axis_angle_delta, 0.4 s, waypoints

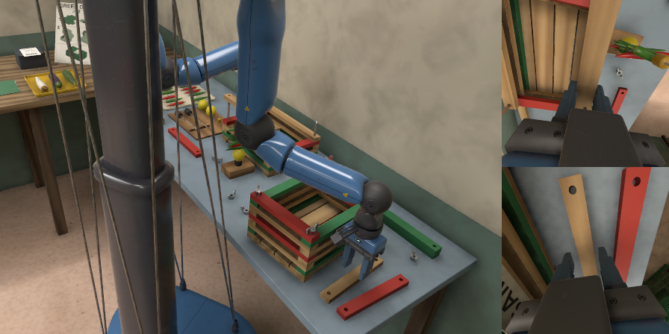R 72 -514 45, 0 0 -100, -41 -91 0, 42. L 471 -17 186, 0 0 -100, -87 50 0, 29. Base. Camera -771 -566 843, 77 33 -55, 43 -90 7

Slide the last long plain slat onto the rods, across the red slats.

right position: 0.0 0.0 0.0
left position: 0.0 0.0 -2.3; gripper: 0.0
base: 0.0 0.0 0.0
